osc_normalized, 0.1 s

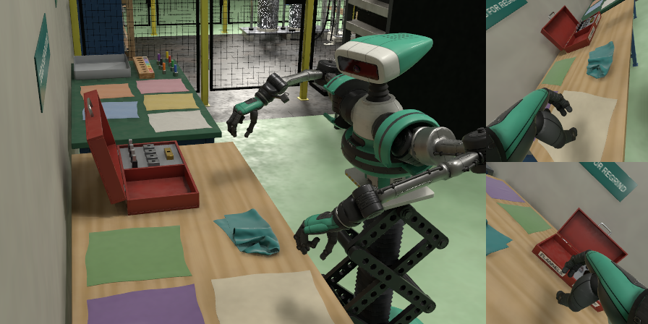R 418 -291 199, 24 3 -97, 96 17 24, 36, tips 15 21 124, 24 72 125, 6 73 125, -10 40 66, -21 39 60. L 424 427 156, 6 -7 -100, -70 71 -10, 31, tips 15 -24 124, 24 -70 126, 6 -70 125, -10 -40 66, -22 -39 60. Base. Camera 952 1556 951, -26 -87 -41, -96 27 2

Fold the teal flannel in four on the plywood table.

[0.000, 0.000, 0.000, 0.000, 0.000, 0.000, 0.25, 0.000, 0.000, 0.000, 0.000, 0.000, 0.000, 0.000, 0.000, 0.000, 0.000, 0.000, 0.000, 0.000, 0.000, 0.000, 0.000, 0.000, 0.000, 0.000, 0.000, 0.000, 0.35, 0.000, 0.000, 0.000, 0.000, 0.000, 0.000, 0.000, 0.000, 0.000, 0.000, 0.000, 0.000, 0.000, 0.000, 0.000, -0.025, 0.102, 0.001]
